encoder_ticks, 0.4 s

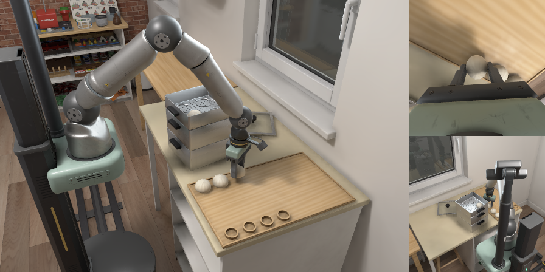R joints 30 44 9 103 -10 33 37, 515 -204 47, 0 0 -100, -79 -61 0, 49. Torso joints 493. Base. Camera 52 -1066 837, 30 78 -55, 93 -37 -1
2388,2549,2145,3224,1929,2429,2471,49,493,0,0,2048

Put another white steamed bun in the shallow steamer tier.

2401,2435,2162,3219,1959,2547,2448,48,493,0,0,2048
